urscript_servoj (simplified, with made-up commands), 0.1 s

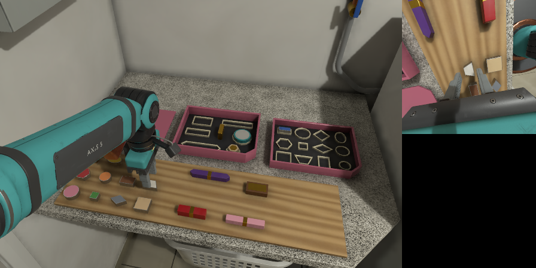R joints 11 -21 131 0 70 -95, 418 -68 51, 0 0 -100, -99 10 0, 35. Camera -86 -274 678, 73 10 -68, 11 -99 -2
servoj([0.1902, -0.3618, 2.2848, 0.0028, 1.2173, -1.6603])
rq_move(173)

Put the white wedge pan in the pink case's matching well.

servoj([0.1902, -0.3515, 2.3112, 0.0027, 1.1812, -1.6516])
